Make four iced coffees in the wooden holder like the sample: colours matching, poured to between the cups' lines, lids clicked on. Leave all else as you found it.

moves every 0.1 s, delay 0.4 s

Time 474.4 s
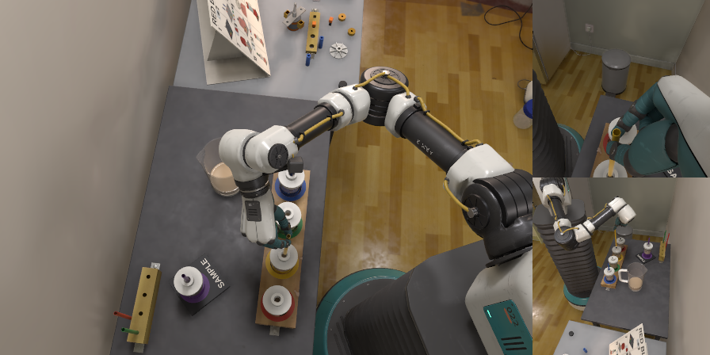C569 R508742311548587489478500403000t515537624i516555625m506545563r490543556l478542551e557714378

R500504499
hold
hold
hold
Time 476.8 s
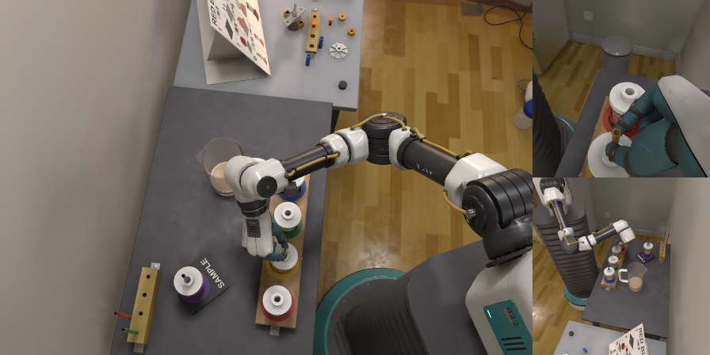C569 R508774311549587489478500403002t515534624i516557626m506545563r490543556l478542551e563737365

Rr500500504l500500503
Rm500500502r500500502l500500502
Rm500500502r500500502l500500502
Rm500500502l501499502
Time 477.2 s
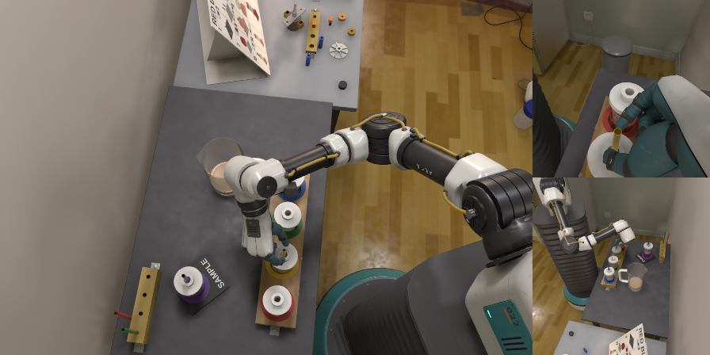C569 R508774311548587489478500403013t515527624i515567625m506543568r490541561l478540555e563737365

Rm500500502r500499501
Rm500500502r500499501
Rm500500502r500499501
R501496499t500499500i500501500m500500502
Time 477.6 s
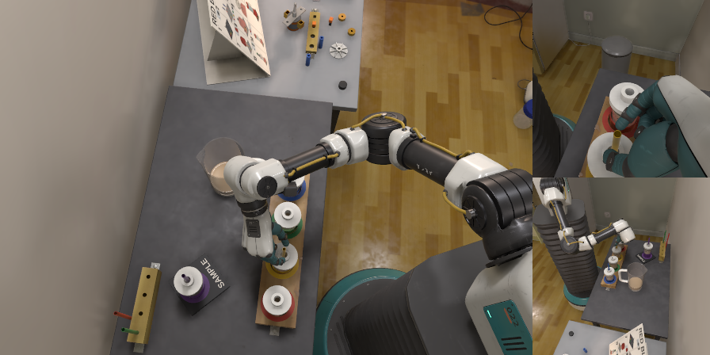C569 R508774311548587489478500403013t515527624i515567626m506543570r490541564l478540558e563737365

R501490499
R501481499
R500472499
R498467499500503500500
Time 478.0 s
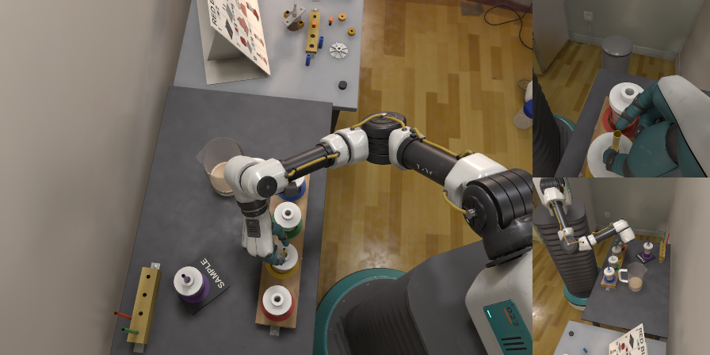C569 R508774311548587489478500403013t515527624i515567626m507543573r490540566l479539559e563737365

R495466498500508500500
R487469497500514500500
R476475495500517500500
R463482493500518500500
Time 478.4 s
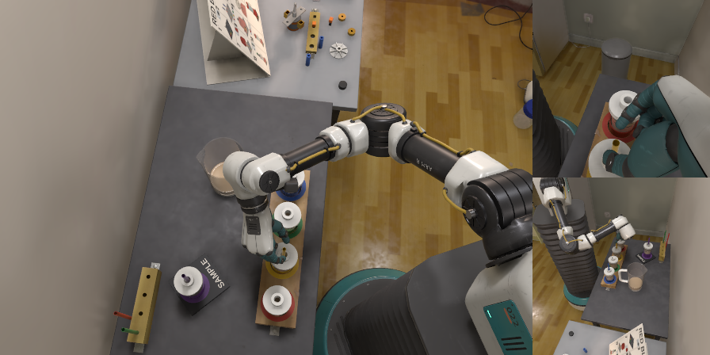C569 R508767311548587489478500403015t515526624i515568626m507543574r490540566l479539559e562733368

R453490490499518500500
R447497488499518500500
R446501487500518500500
R449503486501518500500
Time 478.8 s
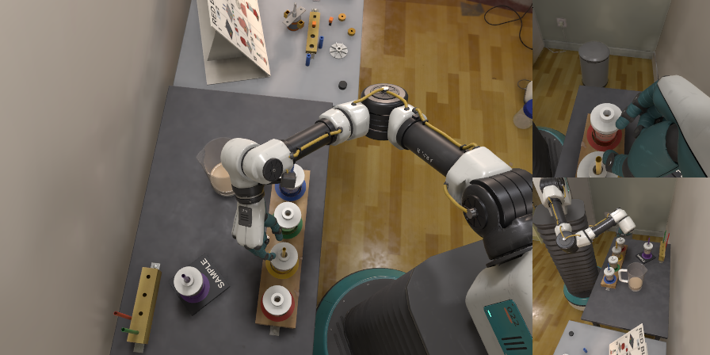C569 R501756310545587481460500408015t515526624i515568626m507543574r490540566l479539559e560724374

R451504486501518500500
R454505485500519501500
R456506485500519501500
R458508484501520501500
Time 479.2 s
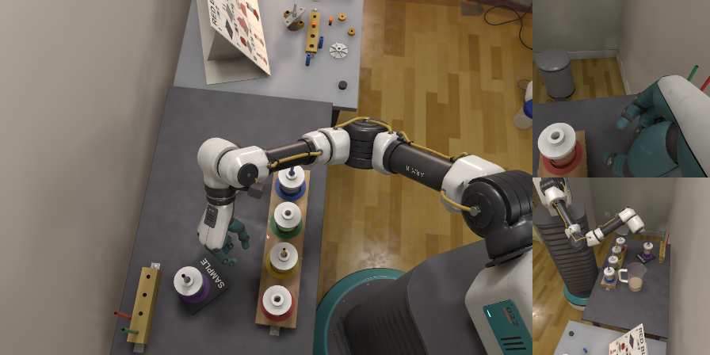C569 R480755306540586470440500420015t515526624i515568626m507543574r490540566l479539559e551733361

R459508484501520501500
R461509484501521501500
R463508486501521501500
R464508487501522501500
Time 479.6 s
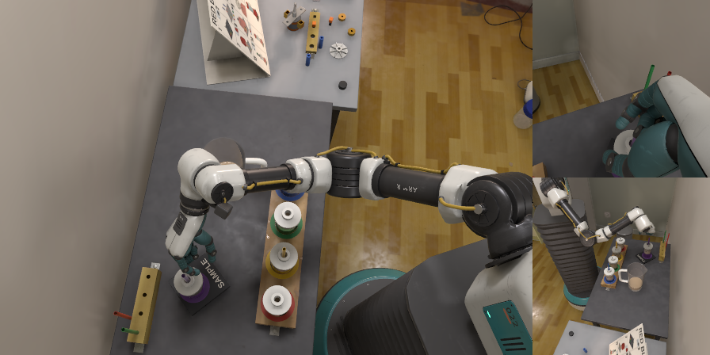C569 R462757300532586460422500438015t515526624i515568626m507543574r490540566l479539559e542738345

R466507489501522501500
R468507490500522501500
R469506491500521501500
R470507492501521501500
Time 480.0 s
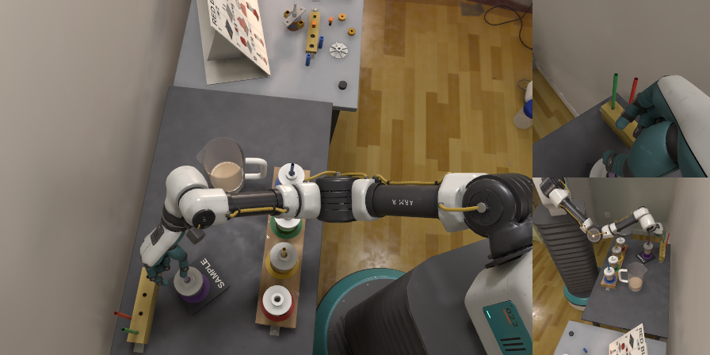C569 R446761294520586454408500461015t515526624i515568626m507543574r490540566l479539559e537740331

R470508492501521501500
R471510493501521500500
R472511493501520500500
R477510494501517501500
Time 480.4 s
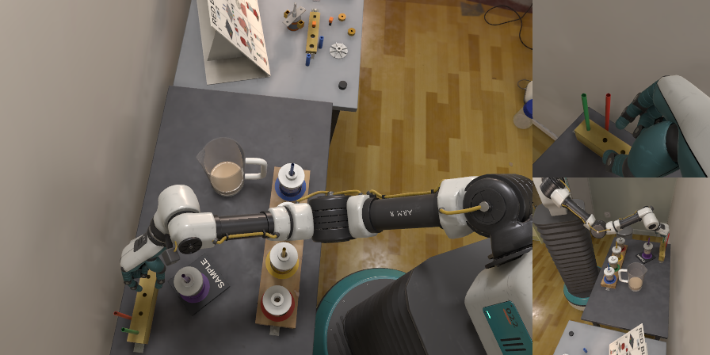C569 R432764290506586450401500488015t515526624i515568626m507543574r490540566l479539559e533739320

R485509495501511501500
R493506497500506501500
R498502499
hold
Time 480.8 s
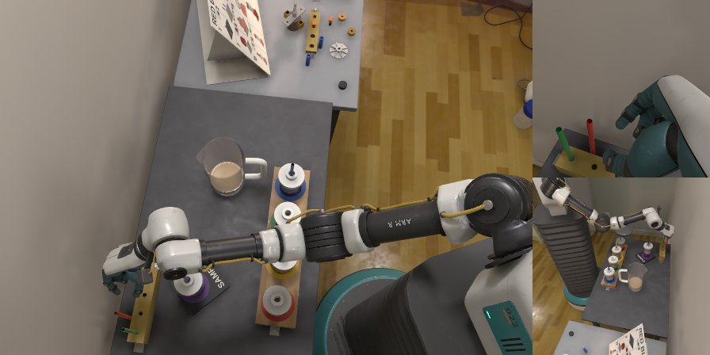C569 R420768287493586450401501515015t515526624i515568626m507543574r490540566l479539559e529736310

hold
hold
hold
hold
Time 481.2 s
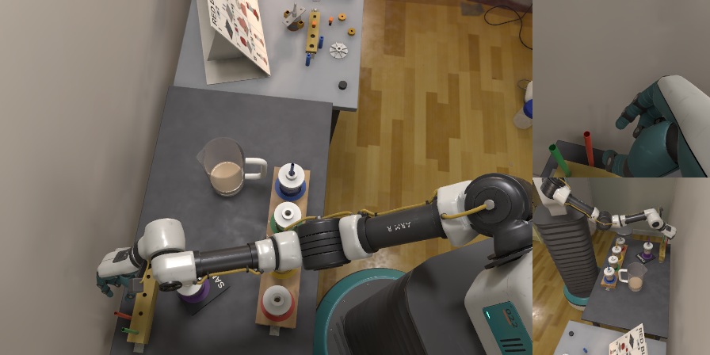C569 R417770286489586451403500522015t515526624i515568626m507543574r490540566l479539559e527733306

R502497499
R503497499
hold
hold
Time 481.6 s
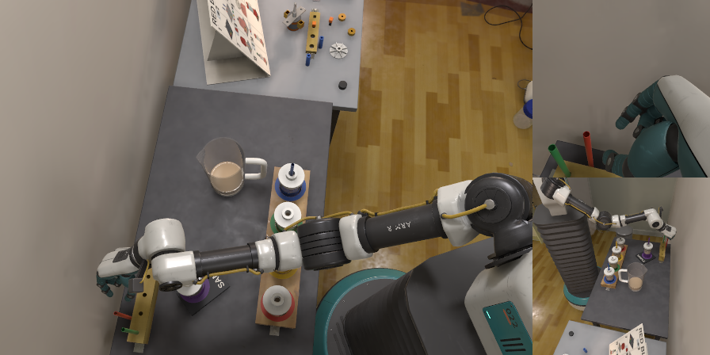C569 R417770286488586451403500522015t515526624i515568626m507543574r490540566l479539559e527733306

hold
R500500496
R500503493501500500500
R499507487
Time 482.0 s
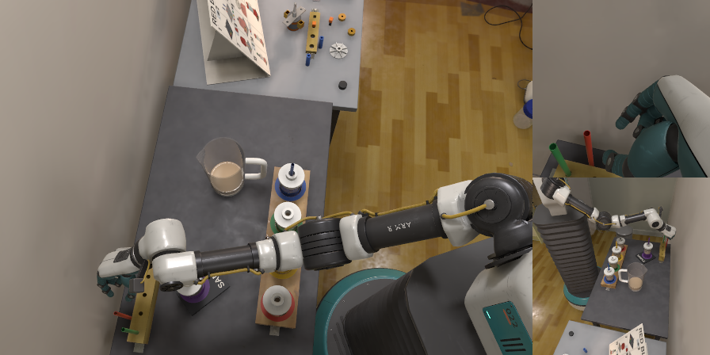C569 R417770286488586451403500522015t515526624i515568626m507543574r490540566l479539559e528734306

R498510484501500499500t500505500i500494500
R498512483
R498511485t500505500i500494500
R499509488t500504500i501493500
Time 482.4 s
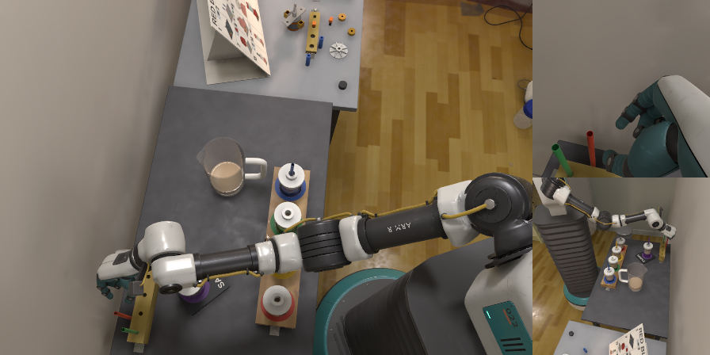C569 R417771285488587451403500522015t515526624i515568626m507543574r490540566l479539559e527733305

R499505492t500504500i501494500
R501501495t500504500i501493500
Rt500504500i501493500
Rt500504500i501494499
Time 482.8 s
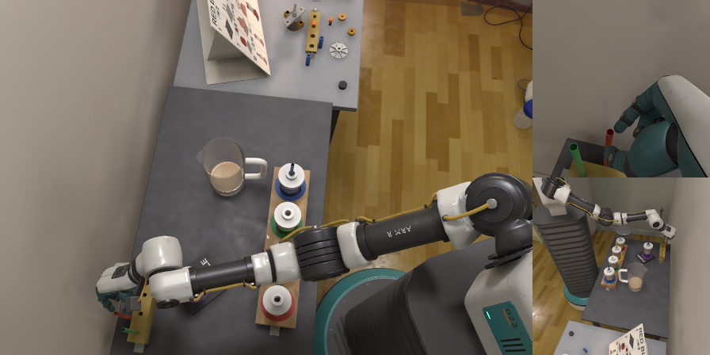C569 R415776279490587452402501522007t515531624i515562626m507543574r490540566l479539559e525730300

Rt500502499i500496498
Rt501507498i501492497m500500499r500500499l500500499
Rt501512495i502488495m500500497r500500497l500500497
Rt501514495i502487495l501500497
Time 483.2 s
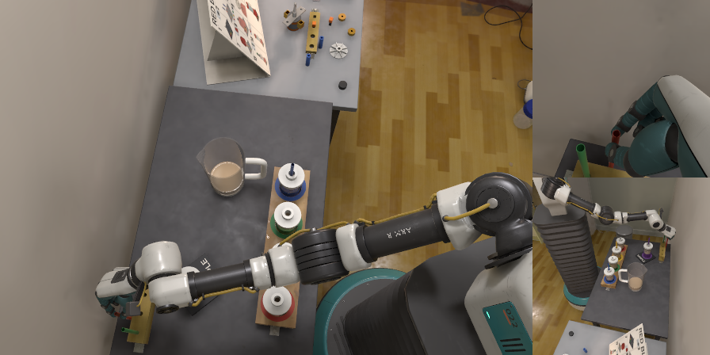C569 R415778277489587452403500522000t515534625i516555626m507543574r490540566l479539559e525729298

Rm500500497r500500497
Rt502513496m500500497r500500497l501501497
R502495500m500500497
R502490500m500500497r500500497
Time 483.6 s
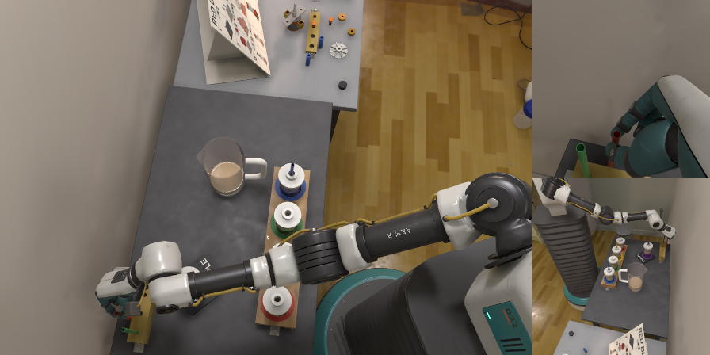C569 R415778277489587452403500522000t515535624i516554625m507543572r490540564l479539558e525729298

R501481500m500500497r500500497l500500498
R501472499
R501465499m500500497r500501498l500500498
R502462499
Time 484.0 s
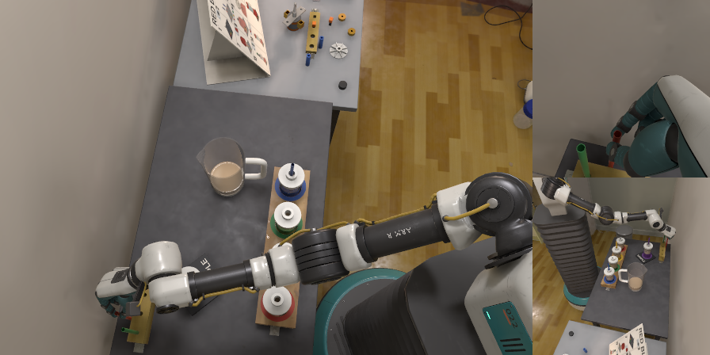C569 R415777277489587452403500522000t515535624i516553625m507543568r490540561l479540554e525729298

R502461500500499500500
R503462500500497500500m500501498r499501499l500501499
R506466500500492500500
R512470500500487500500
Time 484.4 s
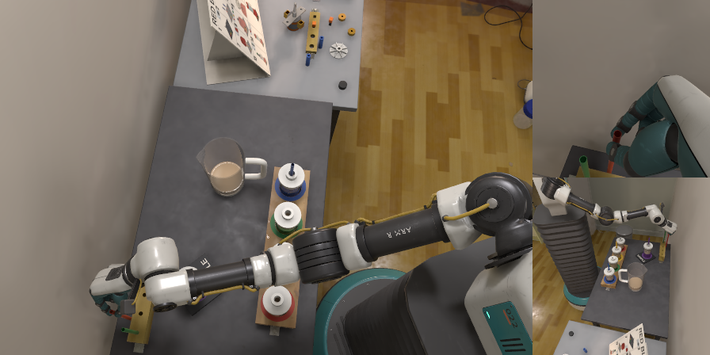C569 R415767277489587452403500522000t515535624i516553625m507543565r491540558l479540552e525729299

R521475500499482500500m500501499r500501499l500501499
R530482499499480500500
R537488499500479500500
R542493499500479500500
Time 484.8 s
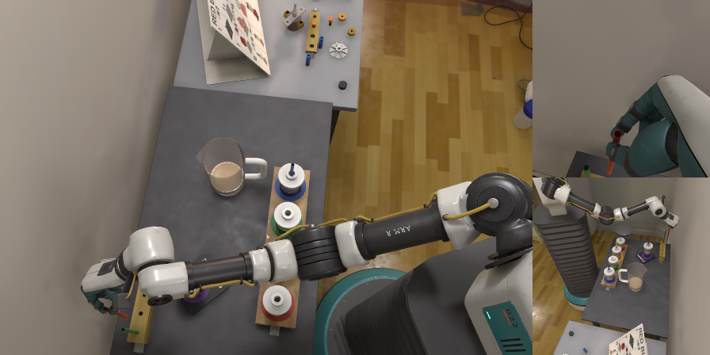C569 R416754277492587451401500516000t515535624i516553625m507544563r490541557l479541551e524728300

R545495500500479500500
R546497500500479500500
R547497501500479499500
R548496502499479499500
